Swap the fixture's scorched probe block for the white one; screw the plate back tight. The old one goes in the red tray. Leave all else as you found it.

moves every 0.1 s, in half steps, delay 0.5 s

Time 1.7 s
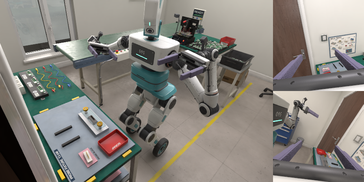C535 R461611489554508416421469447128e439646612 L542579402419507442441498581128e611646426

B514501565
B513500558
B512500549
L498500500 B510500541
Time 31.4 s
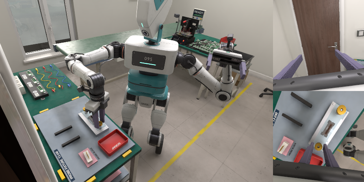C535 R463664401500600500542500591037e419608462 L600579405459507409409498541128e649646463

R500500500500454500500
R500500500500412500490
R500500500500394500500
R500500500500392500500
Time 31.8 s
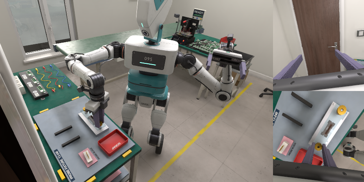C535 R463664401500600500542500591027e419608462 L600579405459507409409498541128e649646463

R500500500500392500500
R500500500500390500500
R500500500500390500500
R500500500500392500500
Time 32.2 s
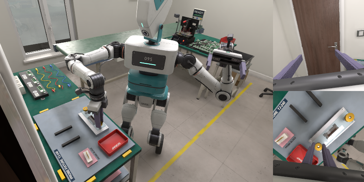C535 R463664401500600500508500600027e419608462 L600579405459507409409498541128e649646463

R500500500500392500500
R500500500500390500500
R498500501500390500500
R498500501500390500500
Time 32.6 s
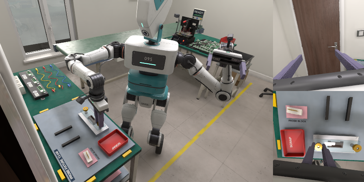C535 R463664401500600500432500573027e419608462 L600579405459507409409498541128e649646463

R498500501500390500500e497494500
R498500501500392500500
R498500501500392500500
R498500501500390500500
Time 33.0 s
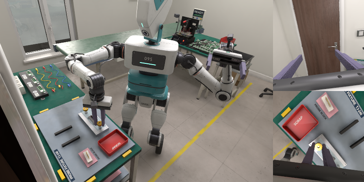C535 R463664401500600500400500498027e419608462 L600579405459507409409498541128e649646463

R498500501500390500500
R498500501500390500500
R498500501500390500500
R498500501500392500500
